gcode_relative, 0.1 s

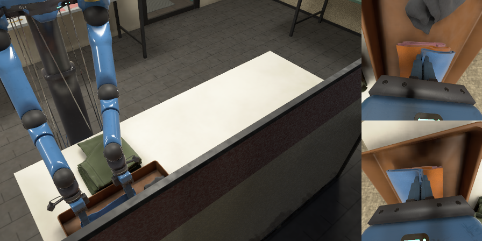R 704 -161 71, 38 5 -92, -92 -12 -38, 7. L 679 49 72, 38 5 -92, 92 12 38, 7. Base. Camera 1447 -139 1246, -62 37 -69, 51 86 0

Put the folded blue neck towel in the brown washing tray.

T1 G91 G1 X-1.7 Y-0.6 Z-2.8 A-0.1 B0.3 C0.0 S4.3
T2 G91 G1 X-1.9 Y0.2 Z-2.3 A0.0 B0.6 C0.0 S4.9
